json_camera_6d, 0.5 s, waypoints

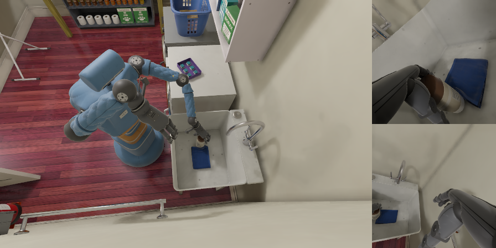R -96 16 680, -3 43 90, 87 46 -19, 96, tips 17 -13 122, 29 106 124, 6 107 125, -18 107 121. L 124 118 1390, -3 42 91, -86 -47 19, 96, tips 17 12 122, 29 -106 123, 6 -107 125, -18 -107 121. Camera 2001, 3 -43 -90
{"right": {"position": [-0.096, 0.016, 0.680], "rotation": [0.494, -0.779, 0.385, 0.869, 0.459, -0.185], "gripper": 0.096, "thumb": [0.017, -0.013, 0.122], "index": [0.029, 0.106, 0.124], "middle": [0.006, 0.107, 0.125], "ring": [-0.018, 0.107, 0.121]}, "left": {"position": [0.124, 0.118, 1.390], "rotation": [-0.504, 0.778, -0.376, -0.863, -0.466, 0.193], "gripper": 0.096, "thumb": [0.017, 0.012, 0.122], "index": [0.029, -0.106, 0.123], "middle": [0.006, -0.107, 0.125], "ring": [-0.018, -0.107, 0.121]}}

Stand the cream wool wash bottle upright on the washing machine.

{"right": {"position": [-0.096, 0.016, 0.680], "rotation": [0.494, -0.779, 0.385, 0.869, 0.459, -0.186], "gripper": 0.096, "thumb": [0.017, -0.013, 0.122], "index": [0.029, 0.106, 0.124], "middle": [0.006, 0.107, 0.125], "ring": [-0.018, 0.107, 0.121]}, "left": {"position": [0.124, 0.117, 1.389], "rotation": [-0.502, 0.779, -0.375, -0.864, -0.464, 0.194], "gripper": 0.090, "thumb": [0.017, 0.008, 0.123], "index": [0.028, -0.095, 0.125], "middle": [0.006, -0.102, 0.125], "ring": [-0.018, -0.101, 0.121]}}
